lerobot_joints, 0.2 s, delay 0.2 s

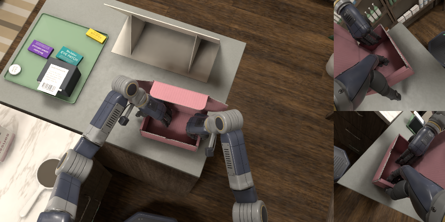R joints 23 49 -45 74 54 -94 -51, 526 -119 930, -4 -21 -98, 21 96 -21, 4, tips 16 37 124, 23 55 124, 4 57 123, -12 59 120, -27 59 108. L joints 9 55 -37 51 59 -91 -73, 565 64 910, 1 11 -99, 9 99 11, 96, tips 15 12 123, 22 -105 124, 9 -102 127, -12 -106 122, -28 -105 102. Torso joints 629. Base. Camera 190 -58 2096, 33 6 -94, 19 -98 0
{"right_j1.pos": 22.9, "right_j2.pos": 48.7, "right_j3.pos": -44.9, "right_j4.pos": 74.3, "right_j5.pos": 54.0, "right_j6.pos": -93.9, "right_j7.pos": -50.7, "right_grip.pos": 5, "right_thumb_x.pos": 16.1, "right_thumb_y.pos": 36.6, "right_thumb_z.pos": 123.7, "right_index_x.pos": 23.1, "right_index_y.pos": 54.6, "right_index_z.pos": 123.9, "right_middle_x.pos": 3.9, "right_middle_y.pos": 57.5, "right_middle_z.pos": 123.4, "right_ring_x.pos": -12.5, "right_ring_y.pos": 59.1, "right_ring_z.pos": 120.4, "right_little_x.pos": -26.9, "right_little_y.pos": 58.8, "right_little_z.pos": 108.4, "left_j1.pos": 8.8, "left_j2.pos": 55.3, "left_j3.pos": -36.8, "left_j4.pos": 51.0, "left_j5.pos": 59.3, "left_j6.pos": -90.6, "left_j7.pos": -73.5, "left_grip.pos": 100, "left_thumb_x.pos": 15.3, "left_thumb_y.pos": 12.4, "left_thumb_z.pos": 122.5, "left_index_x.pos": 21.7, "left_index_y.pos": -105.3, "left_index_z.pos": 124.0, "left_middle_x.pos": 9.4, "left_middle_y.pos": -101.7, "left_middle_z.pos": 127.1, "left_ring_x.pos": -12.2, "left_ring_y.pos": -106.4, "left_ring_z.pos": 121.6, "left_little_x.pos": -28.3, "left_little_y.pos": -104.5, "left_little_z.pos": 102.1, "t1.pos": 629.5, "forward.pos": 0.0, "left.pos": 0.0, "turn_left.pos": 0.0}

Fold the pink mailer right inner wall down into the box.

{"right_j1.pos": 21.4, "right_j2.pos": 49.8, "right_j3.pos": -44.6, "right_j4.pos": 71.8, "right_j5.pos": 53.3, "right_j6.pos": -92.3, "right_j7.pos": -49.6, "right_grip.pos": 1, "right_thumb_x.pos": 20.8, "right_thumb_y.pos": 70.2, "right_thumb_z.pos": 106.5, "right_index_x.pos": 20.2, "right_index_y.pos": 39.6, "right_index_z.pos": 117.2, "right_middle_x.pos": 4.4, "right_middle_y.pos": 50.7, "right_middle_z.pos": 120.5, "right_ring_x.pos": -12.4, "right_ring_y.pos": 57.6, "right_ring_z.pos": 119.9, "right_little_x.pos": -26.9, "right_little_y.pos": 58.7, "right_little_z.pos": 108.4, "left_j1.pos": 6.7, "left_j2.pos": 58.7, "left_j3.pos": -36.8, "left_j4.pos": 43.6, "left_j5.pos": 59.2, "left_j6.pos": -89.1, "left_j7.pos": -77.6, "left_grip.pos": 100, "left_thumb_x.pos": 15.4, "left_thumb_y.pos": 12.4, "left_thumb_z.pos": 122.5, "left_index_x.pos": 21.1, "left_index_y.pos": -105.9, "left_index_z.pos": 124.1, "left_middle_x.pos": 4.0, "left_middle_y.pos": -102.3, "left_middle_z.pos": 126.7, "left_ring_x.pos": -12.1, "left_ring_y.pos": -106.6, "left_ring_z.pos": 121.5, "left_little_x.pos": -28.2, "left_little_y.pos": -104.6, "left_little_z.pos": 102.0, "t1.pos": 629.2, "forward.pos": 0.1, "left.pos": 0.1, "turn_left.pos": 0.0}
